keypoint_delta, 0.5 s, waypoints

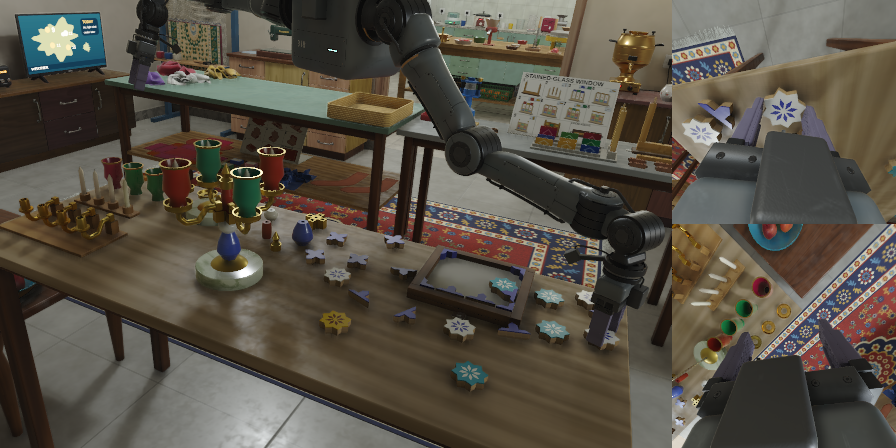R -581 309 1594, -26 95 -17, -47 3 88, 94. L 541 575 815, 0 100 0, -73 0 -68, 57. Base. Camera 605, 2 42 91, 100 -6 0

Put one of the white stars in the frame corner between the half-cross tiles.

R500500500 L431461542516499493510498485 B500500500
